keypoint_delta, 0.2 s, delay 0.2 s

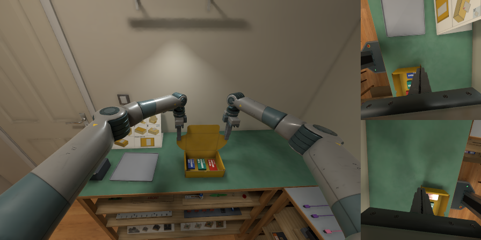R 296 500 605, -1 100 -2, 2 -2 -100, 2. L -9 500 598, 0 100 -2, -5 2 100, 2. Base. Camera 683, 0 52 85, 100 0 0

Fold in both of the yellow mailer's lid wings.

R498501492505501497499501506 L501501493499499496504499505 B500500500
